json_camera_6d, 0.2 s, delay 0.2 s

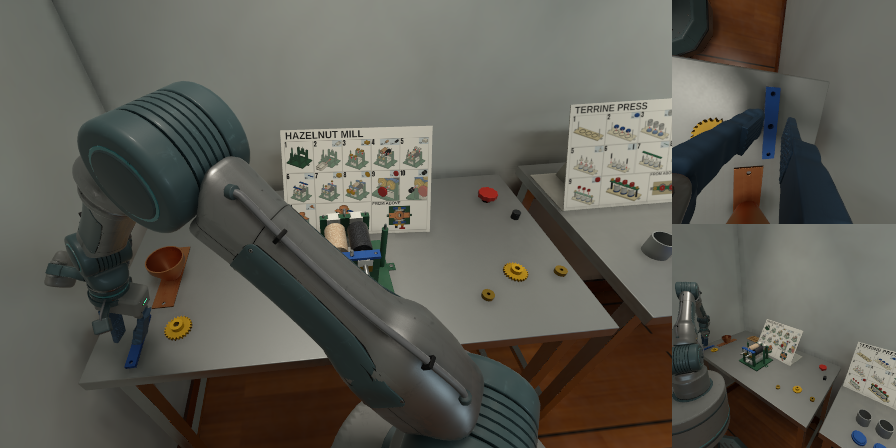R -449 230 730, -22 76 61, -97 -20 -11, 26. Base. Camera 713, -2 -74 -67
{"arm": {"position": [-0.449, 0.230, 0.730], "rotation": [-0.040, 0.616, -0.787, -0.974, -0.201, -0.108], "gripper": 0.026}, "base": [0.000, 0.000, 0.000]}

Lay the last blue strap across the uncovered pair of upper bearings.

{"arm": {"position": [-0.457, 0.221, 0.746], "rotation": [0.126, 0.664, -0.737, -0.968, -0.080, -0.238], "gripper": 0.026}, "base": [0.000, 0.000, 0.000]}
